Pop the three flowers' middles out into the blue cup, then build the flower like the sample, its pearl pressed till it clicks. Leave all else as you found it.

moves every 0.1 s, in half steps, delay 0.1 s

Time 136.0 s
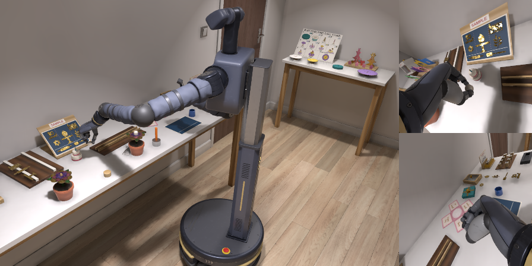C529 R456699705415549519529513595000t521544581i517548625m507544575r490540566l478539559e547711711 L366716614497600500600503494006t519470624i516442625m507455563r490458556l478458551e447647556

L483472384500486500500e532480454
L481472384500486500500e530478460
L481474386500486500500e524478468
L483474386498488500500
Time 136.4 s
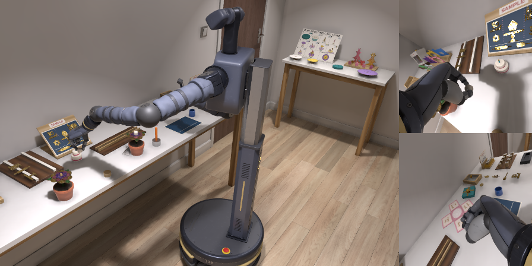C529 R456699705415549519529513595000t521544581i517548625m507544575r490540566l478539559e547711711 L362710588497600500600503504006t517470624i516442625m507455563r490458556l478458551e454641545

L483472386498488500500
L483472386500486500500i508538477
L483476394500488500500
L485478408500490500500
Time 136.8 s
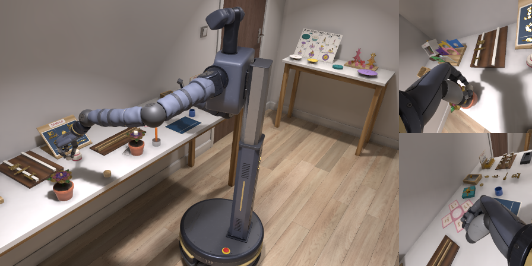C529 R456699705415549519529513595000t521544581i517548625m507544575r490540566l478539559e547711711 L359704562497600499599503514006t517470624i516442625m507455563r490458556l478458551e459638540

L491484432500492500500
L494488458500494500500
L496494480
hold
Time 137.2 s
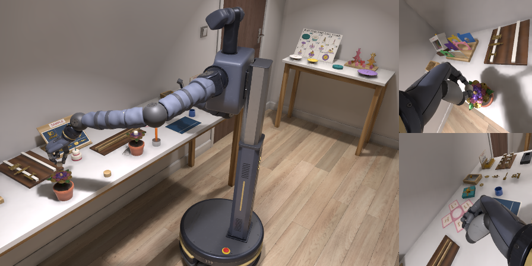C529 R456699705415549519529513595000t521544581i517548625m507544575r490540566l478539559e547711711 L357701547497600500598503521006t517470624i516441625m507455563r490458556l478458551e460637539

hold
hold
hold
hold
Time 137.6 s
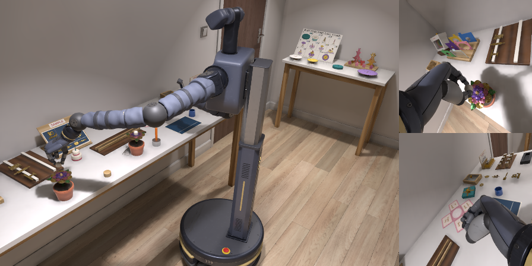C529 R456699705415549519529513595000t521544581i517548625m507544575r490540566l478539559e547711711 L356700546497600500598503521006t516470624i516441625m507455563r490458556l478458551e460638539

L502516500
L502532500
L502538500
L502534500
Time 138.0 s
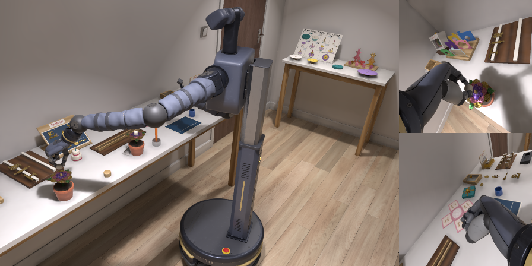C529 R456699705415549519529513595000t521544581i517548625m507544575r490540566l478539559e547711711 L357704546497600500598503521006t516470624i516441625m507455563r490458556l478458551e459639539

L502526502
L502520502
L500518500
L500516500
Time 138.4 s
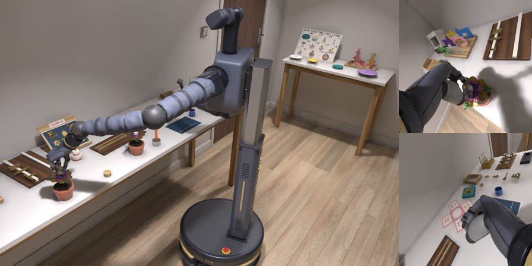C529 R456699705415549519529513595000t521544581i517548625m507544575r490540566l478539559e547711711 L357710546497600500598503521006t515469624i516441625m507455563r490458556l478458551e459641540

hold
L500502500
hold
hold
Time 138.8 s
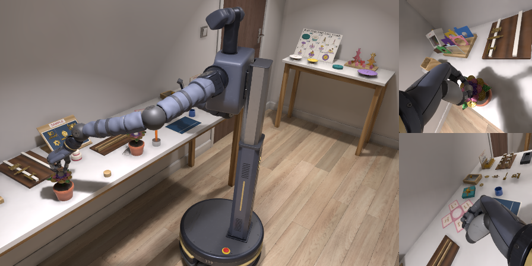C529 R456699705415549519529513595000t521544581i517548625m507544575r490540566l478539559e547711711 L357712546497600500598503521006t515470624i516442625m507455563r490458556l478458551e458642541

L500504500
L500510500
L500514500
L500520500
L500526498
L500528498
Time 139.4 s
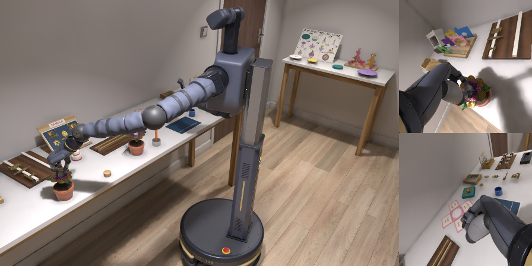C529 R457698706415549519529513595000t521544581i517548625m507544575r490540566l478539559e547711711 L357713546496600500598504521006t515470624i516441625m507455563r490458556l478458551e458642541

L500530498
L500534498
hold
L500534498
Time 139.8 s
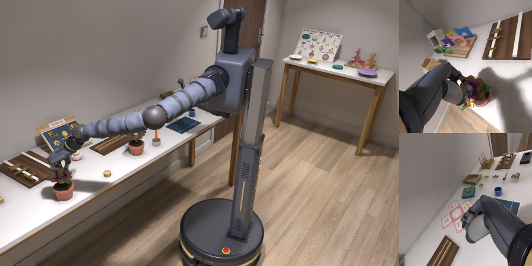C529 R457698706415549519529513595000t521544581i517548625m507544575r490540566l478539559e547711711 L357713546495600500598505521006t514469624i516441625m507455563r490458556l478458551e458642541

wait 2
L496514498500500498500
L498518498498500498500
L500518498
L502514500
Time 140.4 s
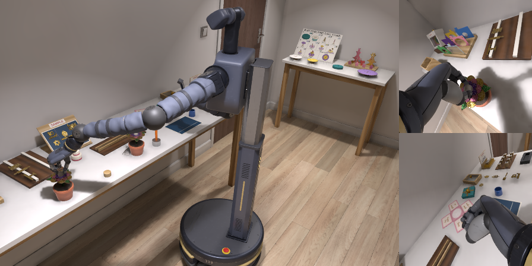C529 R457699705415549519529513595000t521544581i517548625m507544575r490540566l478539559e547711711 L356713546495600500598505521006t514470624i516441625m507455563r490458556l478458551e458642541

L500512500
hold
hold
hold
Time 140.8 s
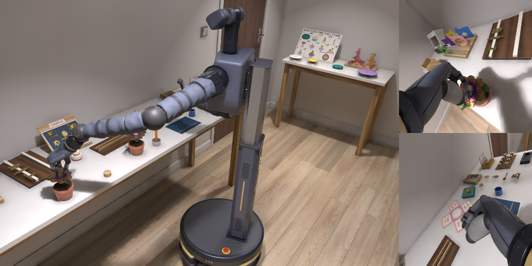C529 R457698705415549519529513595000t521544581i517548625m507544575r490540566l478539559e547711711 L357713546496600499598504521006t514469624i516441625m507455563r490458556l478458551e458642541

L500510498
L500508498
hold
L500506500
hold
hold
L500502500
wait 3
L500500500
hold
hold
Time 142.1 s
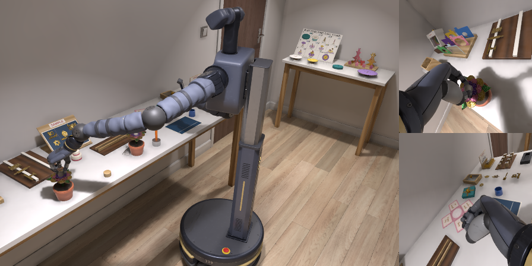C529 R456699705415549519529513595000t521544581i517548625m507544575r490540566l478539559e547711710 L357713546496600499598504521006t514469624i516441625m507455563r490458556l478458551e458642541

hold
Lt504472489i505529486
Lt501491498i501509497
Lt500501500i500499500
Lt500502500i500498500
Lt500502500i500497500
Lt500503499i500497499
hold
